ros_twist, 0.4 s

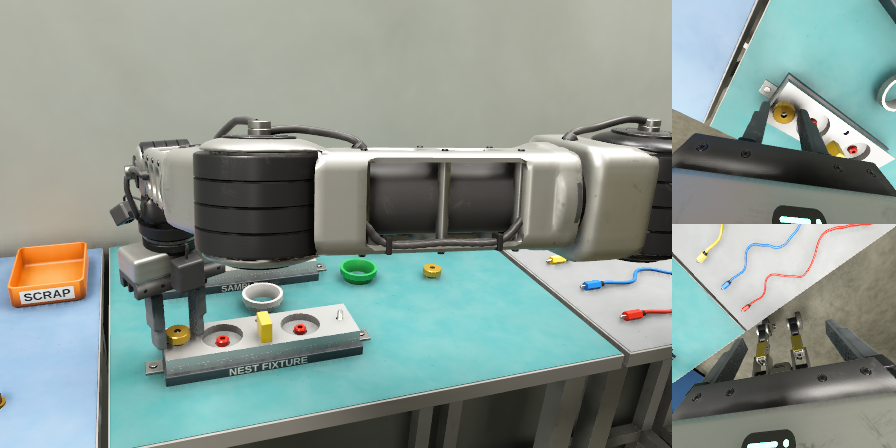R 388 -110 279, 0 0 -100, 0 -100 0, 110. L 201 652 51, 0 0 -100, 70 -72 0, 39. Base. Camera -422 438 491, 91 4 -41, 6 -100 4

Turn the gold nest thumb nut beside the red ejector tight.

right_twist: {linear: {x: 0.000, y: 0.000, z: 0.000}, angular: {x: 0.00, y: 0.00, z: 0.00}}
right_gripper: {position: 0.110}
left_twist: {linear: {x: 0.000, y: -0.001, z: 0.000}, angular: {x: 0.00, y: 0.00, z: 0.47}}
left_gripper: {position: 0.039}
cmd_vel: {linear: {x: 0.000, y: 0.000}, angular: {z: 0.000}}
